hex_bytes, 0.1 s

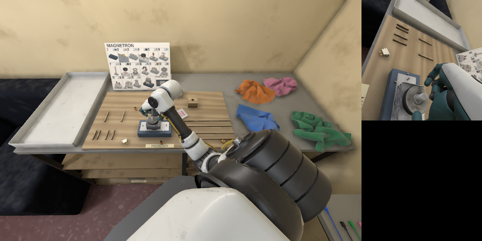R -143 553 427, 1 100 -2, -93 1 36, 32, tips 16 14 109, 15 80 110, 6 43 69, -10 41 61, -22 40 55. Base. Head -41 53. Camera 677, 0 80 60, 100 0 0

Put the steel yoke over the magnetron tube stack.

7AD8137D67FB801871A968008008008008008008008008008007FA8187F580E7F8800800800800800
